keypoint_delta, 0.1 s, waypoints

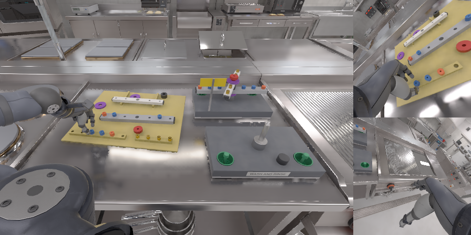R 516 152 3, 0 100 0, 66 0 75, 96, tips 15 -12 123, 21 106 124, 4 106 125, -13 107 122, -28 104 102. L -335 454 489, 0 100 0, -2 0 -100, 14, tips 15 -26 124, 15 -68 125, 6 -43 74, -10 -41 66, -21 -39 59. Base. Head 41 39. Camera 502, 0 64 77, 100 0 0

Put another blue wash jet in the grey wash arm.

R500500500 L500513500501501508500501494t500495500i500505500m500500500r500500500l500500500 B500500500 E498500
